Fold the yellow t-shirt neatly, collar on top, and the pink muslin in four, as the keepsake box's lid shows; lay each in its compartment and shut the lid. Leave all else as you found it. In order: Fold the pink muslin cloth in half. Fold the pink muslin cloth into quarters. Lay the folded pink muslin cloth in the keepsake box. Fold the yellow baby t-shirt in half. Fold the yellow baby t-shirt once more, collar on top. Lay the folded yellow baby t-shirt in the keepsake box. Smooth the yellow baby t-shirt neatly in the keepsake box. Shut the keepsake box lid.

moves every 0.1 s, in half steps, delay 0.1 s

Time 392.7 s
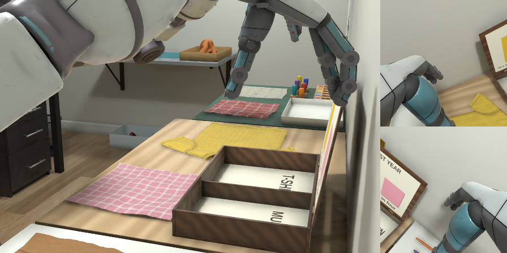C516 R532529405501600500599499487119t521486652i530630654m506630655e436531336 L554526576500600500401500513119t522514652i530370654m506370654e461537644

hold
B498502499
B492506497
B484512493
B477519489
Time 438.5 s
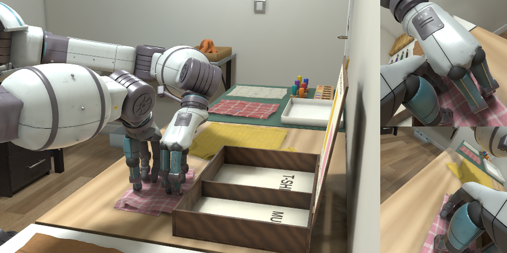C516 R473601501500600500529500596042t522527653i530589655m506589655e392540393 L491603497500600500529500596042t521474653i529411654m506410654e469552628

R500508500 L500506500
R500506500 L500508500
R500506500 L500508500
R500508500 L500508500
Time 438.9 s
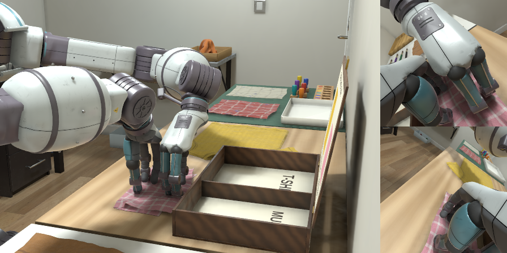C516 R473602501500600500529500596042t522527653i530589655m506589654e392541393 L491604497500600500529500596042t521474653i529412654m506410654e469553628

Li501499500
Lt501499500
Li501499501
hold
Rt499500500i499501500 Li500499501
Rt500502500i500498500m500499500 Lt500498500i500501500m500501500
Rt500505500i500495500m500495500 Lt500495500i500504500m500504500
Li500505500
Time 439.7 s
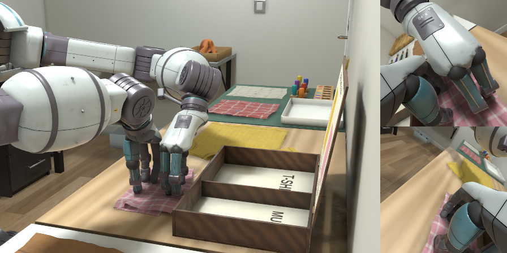C516 R473602501500600500529500596041t521527653i530588655m506589654e392541393 L491604496500600499529501596041t521473653i530412655m506411654e469553628

Rt500505500i500495500m500495500 Lt500495500i500505500m500504500
Rt500505500i500495500m500495500 Lt500496500i500506500m500504501
Ri500495500m500495500 Lt500496500i500506500m500504501
Rt500505500i500495500m500495500 Lt500496500i500506500m500505500
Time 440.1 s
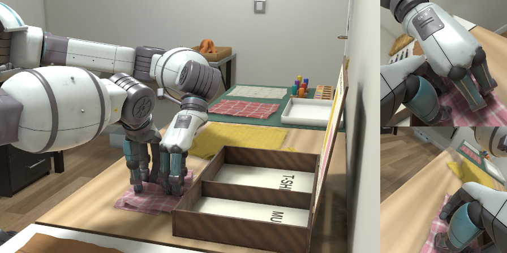C516 R473602501500600500529500596030t521531653i530582655m506582654e392541393 L491603496500600499529501596030t522467653i530417655m506416655e469554628

Rt500505500i500495500m500495500 Lt500496500i500506500m500506500
Rt500505500i500495500m500495500 Lt500496500i500507500m500506500
Rt500506500i500494500m500495500 Lt500495500i500507500m500505500
Rt500506500i500494500m500495500 Lt500495500i500502500m500506500
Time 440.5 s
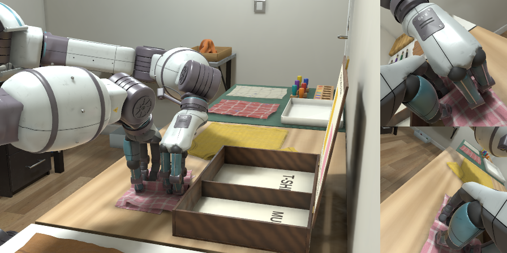C516 R473602501500600500529500596020t521535654i530577655m506576654e392541393 L491603496500600499529501596020t522463653i530423655m506423655e469554628

R500508500t500506500i500494500m500495500 L503508503t500495500i500500499m500506500
Rt500506500i500494500m500495500 Lt500495500m500506500
Rt500507500i500494500m500495500 Lt500495500m500506500
Rt501507500i500494500m500495500 Lt499495500m500506500
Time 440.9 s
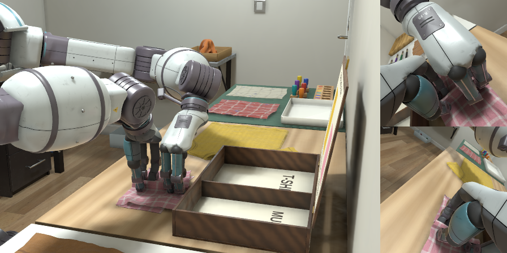C516 R473602501500600500529500596007t521542654i530569655m506570655e392540394 L491604497500600499529501596010t522457654i530424654m506430655e469553628

Rt501508499i500493499m500495500 L500508500t499495499m500506499
Rt501503499i500492499m500494500 Lt499494499m500507499
R499508498i500497499m500494499 Li500499500m500507499
Rt501512497i500494498m500497498 Lt500492498i500504499m500504498
